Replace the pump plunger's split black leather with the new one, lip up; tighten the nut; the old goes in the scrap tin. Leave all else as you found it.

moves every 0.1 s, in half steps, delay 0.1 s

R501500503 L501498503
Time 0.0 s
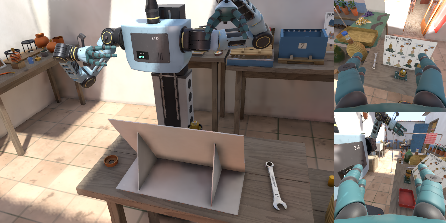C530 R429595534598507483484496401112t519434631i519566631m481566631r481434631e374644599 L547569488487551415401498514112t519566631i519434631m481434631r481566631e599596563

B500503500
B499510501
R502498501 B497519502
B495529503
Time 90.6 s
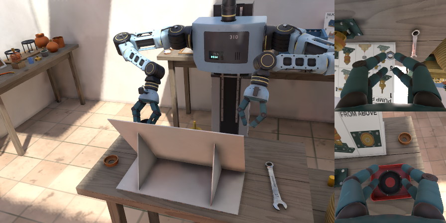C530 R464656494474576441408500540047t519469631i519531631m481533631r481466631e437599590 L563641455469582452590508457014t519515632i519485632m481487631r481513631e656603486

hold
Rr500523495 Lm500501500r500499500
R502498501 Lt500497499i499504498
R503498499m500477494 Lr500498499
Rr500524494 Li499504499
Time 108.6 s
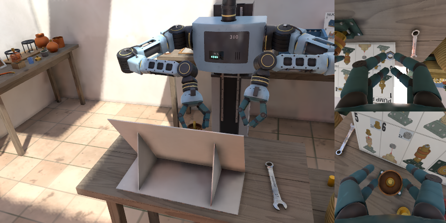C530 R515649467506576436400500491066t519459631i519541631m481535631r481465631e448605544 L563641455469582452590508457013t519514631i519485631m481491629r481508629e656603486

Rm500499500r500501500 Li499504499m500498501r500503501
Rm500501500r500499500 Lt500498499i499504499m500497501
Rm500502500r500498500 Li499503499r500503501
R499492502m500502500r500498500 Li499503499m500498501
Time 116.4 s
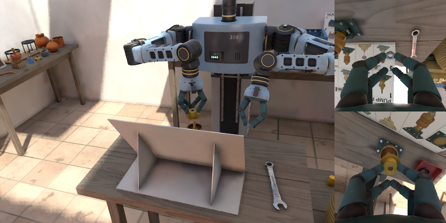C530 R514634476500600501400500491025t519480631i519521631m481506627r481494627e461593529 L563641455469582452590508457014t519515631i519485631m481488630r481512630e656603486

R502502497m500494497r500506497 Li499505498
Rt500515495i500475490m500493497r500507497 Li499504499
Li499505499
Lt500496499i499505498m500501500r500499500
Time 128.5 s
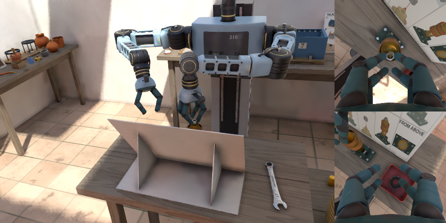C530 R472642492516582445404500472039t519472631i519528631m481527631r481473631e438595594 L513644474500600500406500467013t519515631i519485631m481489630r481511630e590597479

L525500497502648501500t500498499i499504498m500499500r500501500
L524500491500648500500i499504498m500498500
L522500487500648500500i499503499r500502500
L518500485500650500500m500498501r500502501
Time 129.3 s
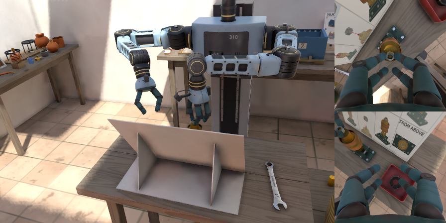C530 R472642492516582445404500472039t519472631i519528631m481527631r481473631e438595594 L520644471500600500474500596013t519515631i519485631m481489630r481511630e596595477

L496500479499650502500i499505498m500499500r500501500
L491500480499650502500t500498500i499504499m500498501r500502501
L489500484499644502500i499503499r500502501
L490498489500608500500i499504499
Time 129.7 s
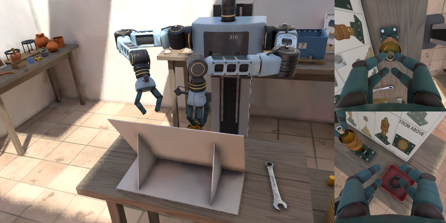C530 R472642492516582445404500472039t519472631i519528631m481527631r481473631e438595594 L519644467500600500552500585014t519515631i519485631m481490630r481510630e595595477

L494498494500564500500i499503499m500499500
Li499503499m500499500r500501500
L502500501
Li499502499r500501500
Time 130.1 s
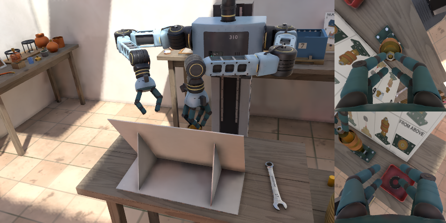C530 R472642492516582445404500472039t519472631i519528631m481527631r481473631e438595594 L517644465500600500585499552014t519515632i519485631m481488630r481511630e593594478

Lt500498499m500499500
hold
L503498502499492502500t500499500i500501500
L505498503500478500500t500501500i500499500
L509498508500438500500t500503500i500497500m500497500r500503500
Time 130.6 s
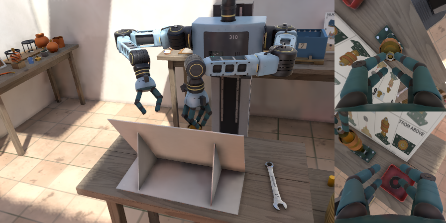C530 R472642492516582445404500472039t519472631i519528631m481527631r481473631e438595594 L518644466500600500585500552014t519515631i519484631m481487630r481512630e593594478

L515498514500396500500t500505500i500495500m500495500r500505500
L515498521500364500500t500505500i500496500m500494501r500506501
L514498523500348500500t500503500r500505501
L508500526500342500500
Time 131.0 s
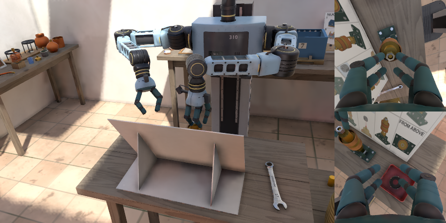C530 R472642492516582445404500472039t519472631i519528631m481527631r481473631e438595594 L519644467500600500553500584023t519520632i519480631m481483630r481516630e595595477

L503500525500340500500t500499500m500498500r500502500e497512501
L498500527500340500500r500502500
L493498524500340500500
L488498521500338500500
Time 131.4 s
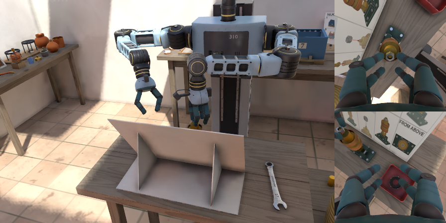C530 R472642492516582445404500472039t519472631i519528631m481527631r481473631e438594594 L519644471500600500470500595024t519520632i519479631m481480631r481519631e596596477

L484500518500338500500
L480500514500338500500
L478498510500340500500
L477498503500340500500
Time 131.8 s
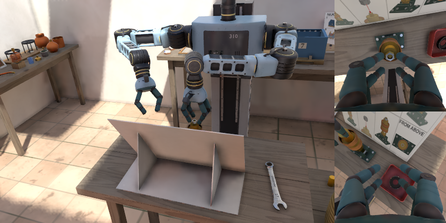C530 R472642492516582445404500472039t519472631i519528631m481527631r481473631e438594594 L517644474500600500407500537024t519520632i519479631m481480631r481520631e593597478

L478498498500340500500
L479498492500338500500
L482498487500338500500
L487498483500338500500
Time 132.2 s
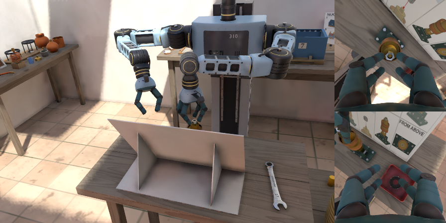C530 R472642492516582445404500472039t519472631i519528631m481527631r481473631e438594594 L513644474500600500412500452024t519520632i519479631m481480631r481520631e589597480

L491500480500340500500
L497500477500340500500
L500500477498340499500
L507498476498340499500
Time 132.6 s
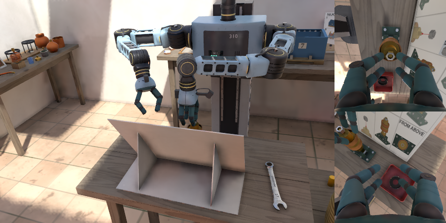C530 R472642492516582445404500472039t519472631i519528631m481527631r481473631e438594594 L510644470500600500482500402024t519520632i519479631m481480631r481520631e586597481

L511498478500340500500
L517498480500338500500
L521498485500344500500e510512495
L518500490500384500500e509514496
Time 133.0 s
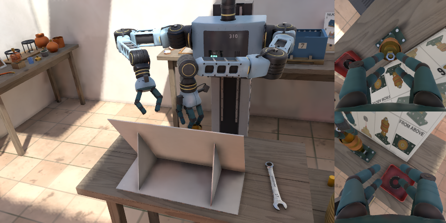C530 R472642492516582445404500472039t519472631i519528631m481527631r481473631e438594594 L511644467500600500565500424024t519520632i519479631m481480631r481520631e587597481

L512500496500432500500
L505500499500470500500
L504498500
hold
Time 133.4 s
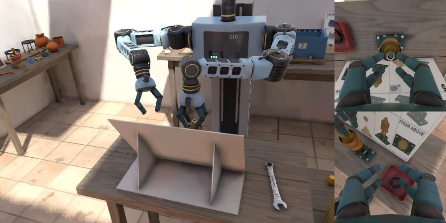C530 R472642492516582445404500472039t519472631i519528631m481527631r481473631e438595594 L513644465500600500593500464024t519520632i519479631m481480631r481520631e588599480

hold
L502498501500504500500t500494500i500505500m500504500r500495500
L501500503500508500500i500506500m500505500
L501500503500516500500r500495500
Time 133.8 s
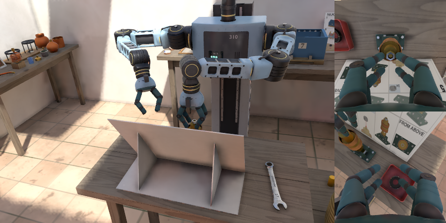C530 R472642492516582445404500472039t519472631i519528631m481527631r481473631e438595594 L513644465500600500594500465019t519517632i519481631m481482631r481518631e588599480

L498500503500530500500t500497499i500503499m500502499r500498499
L493498508499568502500t499498499i500502500m500502500r500498500
L487498513499608502500
L487498518499638502500
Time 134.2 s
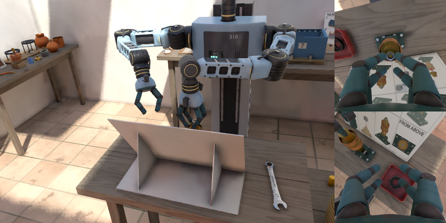C530 R472642492516582445404500472039t519472631i519528631m481527631r481473631e438595594 L513644466500600500583500444015t519515632i519484631m481485631r481515631e587599481

L489500522500652500500
L493500526500656500500t500498499i500502499
L498500527500658500500i500503499
L505498526500660500500t500497499
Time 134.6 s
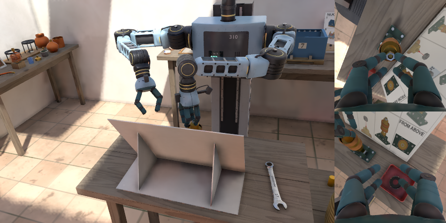C530 R472642492516582445404500472039t519472631i519528631m481527631r481473631e438595594 L510644469500600500516500401015t518516631i519485632m481486631r481514631e586597481

L511498525500660500500
L516498524502660501500i500503499
L518500520502660501500t500497499
L523500516502660501500
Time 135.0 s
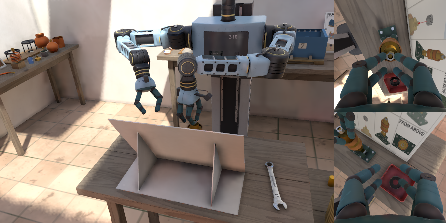C530 R472642492516582445404500472039t519472631i519528631m481527631r481473631e438595594 L512644472500600500434500425014t518515631i519485632m481486631r481514631e587597481

L525498513500660500500t500496499i500504498
L526498507500660500500
L528500500500660500500
L526500495500660500500
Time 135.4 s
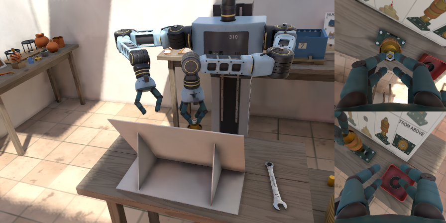C530 R472642492516582445404500472039t519472631i519528631m481527631r481473631e438595594 L515644474500600500400500503014t519514631i519484631m481486631r481514631e591596479

L525498489502660501500i500505498
L523498486502660501500i500506498
L519498481502658501500
L513498478499660502500
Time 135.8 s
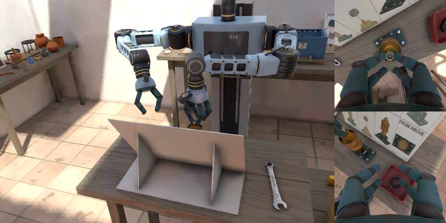C530 R472642492516582445404500472039t519472631i519528631m481527631r481473631e438595594 L519644472500600500438500579014t519514631i519484631m481486631r481514631e594596478

L507498476499660502500i500507499
L503500476499660502500
L497500477500660500500
L492500479500660500500i500507498
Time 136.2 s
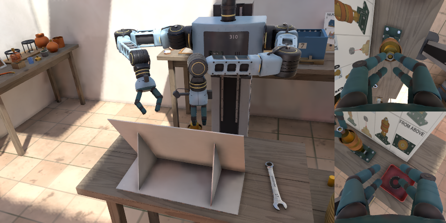C530 R472642492516582445404500472039t519472631i519528631m481527631r481473631e438595594 L520644469500600500521500598013t518515631i519485632m481486631r481514631e596595477

L488500481500652500500
L490498489500612500500
hold
Lt500496498i500507497
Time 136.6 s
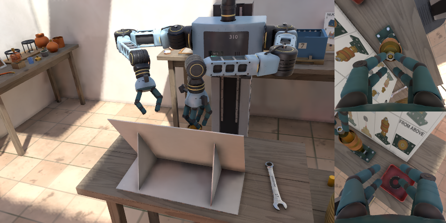C530 R472642492516582445404500472039t519472631i519528631m481527631r481473631e438595594 L518644466500600500582499557013t518515631i519485632m481486631r481514631e593594478

hold
hold
L502498501t500495499
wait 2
L503498502499492502500t500501499i500501498m500494500r500506500
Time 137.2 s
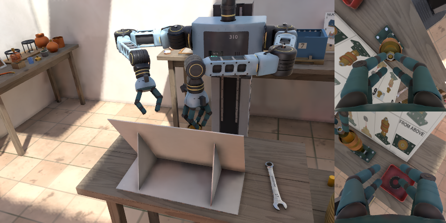C530 R472642492516582445404500472039t519472631i519528631m481527631r481473631e438595594 L517644465501600500586499552013t519515631i519485631m481486631r481514631e593594478

L507500504499476502500t500502498i500500497
L511500509500436500500t500503498i500499498
L515498514500396500500i500498499
L516498519500366500500t500503501i500498500
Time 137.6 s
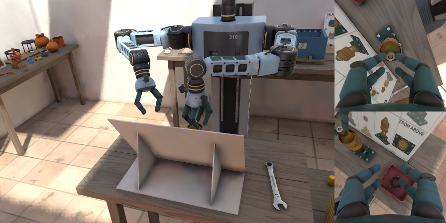C530 R472642492516582445404500472039t519472631i519528631m481527631r481473631e438595594 L518644466500600500574500567017t519518630i519484629m481480631r481519631e594594478

L514498523500352500500i500497501e509510496
L509500524500346500500i500497501e505512499
L503500525500344500500i500497502
L498500527500344500500i500498501
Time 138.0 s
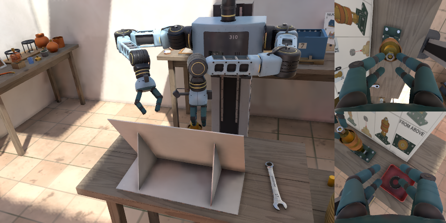C530 R472642492516582445404500472039t519472631i519528631m481527631r481473631e438595594 L520644469500600500503500600023t519520631i519481630m481480631r481520631e596595477

L493498526500344500500
L489498522500344500500
L485498517500344500500
L481500512500344500500
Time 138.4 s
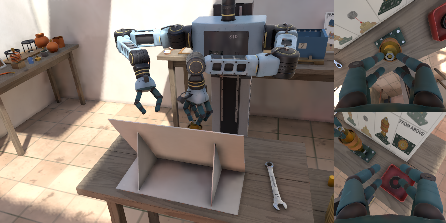C530 R472642492516582445404500472039t519472631i519528631m481527631r481473631e438595594 L518644473500600500427500568024t519520631i519480631m481480631r481520631e595596477

L478500510500344500500
L479500504500344500500
L478498501500344500500
L481498493500342500500
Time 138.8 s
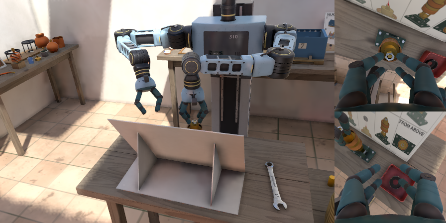C530 R472642492516582445404500472039t519472631i519528631m481527631r481473631e438595594 L514644474500600500401500489024t519520631i519480631m481480631r481520631e591596479

L481498489500344500500
L486498485500344500500
L488498481498344499500e477508512
L494500480498344499500
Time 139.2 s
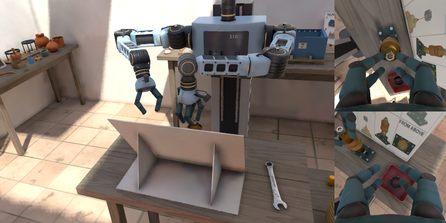C530 R472642492516582445404500472039t519472631i519528631m481527631r481473631e438595594 L511644472500600501444500417024t519520631i519480631m481480631r481520631e588596480

L499500478498344499500
L505500477500344500500
L509498477500344500500
L514498480500344500500
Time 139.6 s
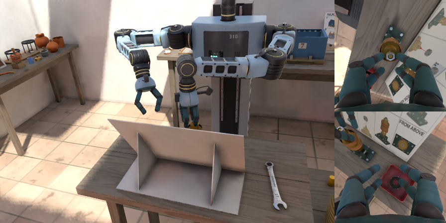C530 R472642492516582445404500472039t519472631i519528631m481527631r481473631e438594594 L511644468500600500526500403024t519520631i519480631m481480631r481520631e586598481

L517498484500352500500
L513500489500392500500
L510500495500438500500
hold
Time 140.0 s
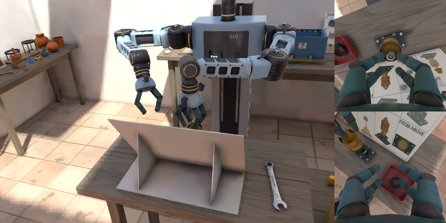C530 R472642492516582445404500472039t519472631i519528631m481527631r481473631e438594594 L512644466500600501584500445024t519520631i519480631m481480631r481520631e587598481

L504498500
hold
hold
L502498501500504500500t500496500i500505500m500505500r500495500
L502498501500508500500
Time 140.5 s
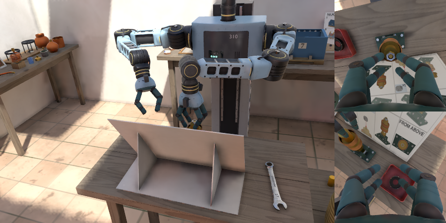C530 R472642492516582445404500472039t519472631i519528631m481527631r481473631e438594594 L513644465500600501587500451024t519520631i519480631m481480631r481520631e587599481

L501498503500516500500t500496500i500505500r500495500
L500498504499530502500i500504499m500504499r500495499
L494500510499566502500t500491496i500514494m500514494r500486494
L491500515499604502500t500485493i500523489m500523489r500478489
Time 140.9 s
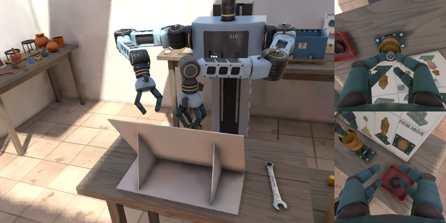C530 R472642492516582445404500472039t519472631i519528631m481527631r481473631e438594594 L512644465500600501583500445016t519516631i519484631m481485631r481514631e587598481

L490500520500634500500r500481490
L493498524500648500500t500486495m500513494r500487494
L496498526500652500500t500487496i500520491m500511495r500488495
L502498527499654502500t500488496r500489495
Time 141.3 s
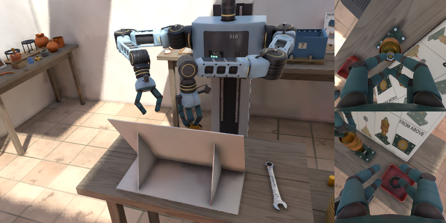C530 R472642492516582445404500472039t519472631i519528631m481527631r481473631e438594594 L511644468500600500534500406011t519514630i519486630m481494627r481505627e586597481

L508498526499654502500i500518492m500509495r500490495
L513498524500654500500t500490496i500515494m500507497r500493497
L517498522500656500500t500492497i500512495m500504498r500496498
L520498517500656500500t500493498i500511496m500503499r500497499
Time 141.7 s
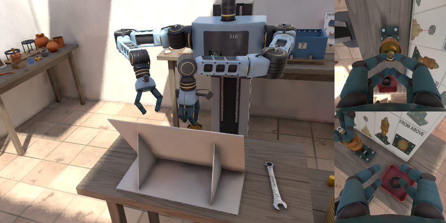C530 R472642492516582445404500472039t519472631i519528631m481527631r481473631e438594594 L511644472500600500452500412012t519514630i519486630m481494628r481505628e587597481

L524498514500656500500t500494498i500510496m500502499r500498499
L525500508500654500500t500495499i500509497m500501500r500499500
L526500504500654500500i500508497m500501500r500500499
L526500499500654500500t500496499m500499500r500501500
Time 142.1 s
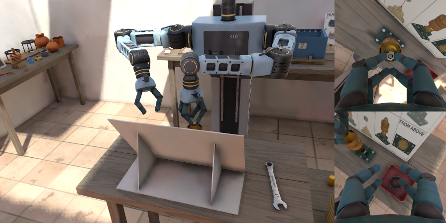C530 R472642492516582445404500472039t519472631i519528631m481527631r481473631e438594594 L514644474500600500402500478013t519515631i519486631m481493628r481506628e590596479

L526500492500656500500t500497499i500506498m500499500r500501500
L523500488500656500500t500498499i500505499m500498501r500502501e516502493
L519500484500656500500m500498501e515504495
L516500482500654500500i500506498
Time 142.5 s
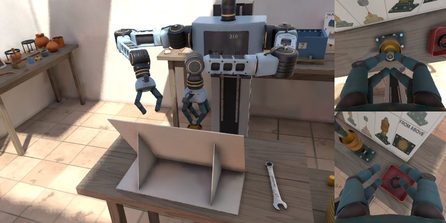C530 R472642492516582445404500472039t519472631i519528631m481527631r481473631e438594594 L518644473500600500419500559014t519515631i519485631m481492629r481508629e594596478

L511500478500654500500t500497499i500507498m500500499r500499500
L507500476500654500500i500508497m500501499
L500500477500656500500t500495498i500509497m500503499r500497499
L496500479500656500500t500494498i500509497
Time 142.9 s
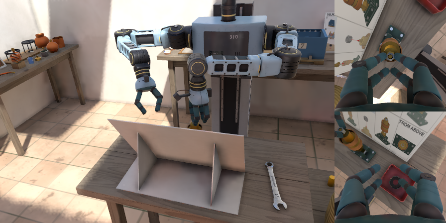C530 R472642492516582445404500472039t519472631i519528631m481527631r481473631e438595594 L520644470500600500491500600014t519515631i519485631m481491629r481508629e596596477

L491498480500656500500i500509497m500503499
L489498484500648500500
L490500489500608500500
L494500494500562500500t500495498i500508497m500501500
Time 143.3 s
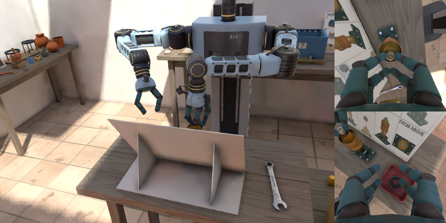C530 R472642492516582445404500472039t519472631i519528631m481527631r481473631e438595594 L518644466500600500569500573013t519515631i519485631m481493628r481507629e594595478

hold
hold
hold
hold
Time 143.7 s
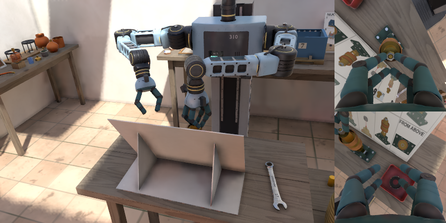C530 R472642492516582445404500472039t519472631i519528631m481527631r481473631e438595594 L517644465500600500586500552013t519515630i519486631m481493629r481507629e593594478

L503498502500490500500t500496499i500506498m500501500
L507498504500474500500t500499500i500502500m500501500r500499500
L511498509500436500500t500501500i500499500m500499500r500501500
L514500515500396500500t500503500i500497500m500497500r500503500
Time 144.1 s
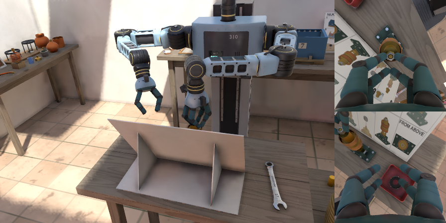C530 R472642492516582445404500472039t519472631i519528631m481527631r481473631e438595594 L518644465500600500583500556014t519516631i519485631m481493629r481507629e593594478

L515500521500366500500t500504500i500496500m500495500r500505500
L513500524500352500500
L509498524500346500500t500501500m500494501r500507501
L503498525500344500500
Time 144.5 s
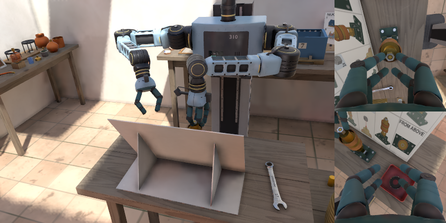C530 R472642492516582445404500472039t519472631i519528631m481527631r481473631e438595594 L519644468500600500534500594021t518519631i519482631m481489629r481511629e595595477

L497498524500344500500i500499500m500496501
L493498524500344500500m500496501r500504501e488512504
L489500522501344498500t500501500m500496501r500504501
L486500520501344498500
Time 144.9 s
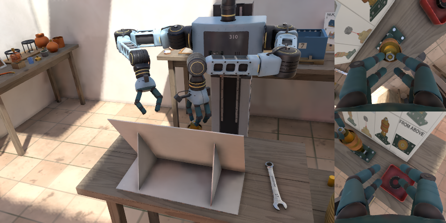C530 R472642492516582445404500472039t519472631i519528631m481527631r481473631e438595594 L519644472500600500451500587022t518519631i519481631m481484630r481516630e595596477

L482500515500344500500m500497501
L479498508498344499500
L479498504498344499500
L479498499500344500500
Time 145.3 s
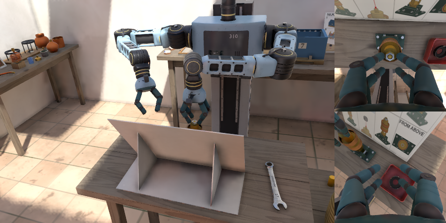C530 R472642492516582445404500472039t519472631i519528631m481527631r481473631e438594594 L516644474500600500402500520024t518520631i519480631m481481631r481519630e592597478

L480498495500344500500
L481498489500344500500
L484498483500344500500
L488500481498344499500
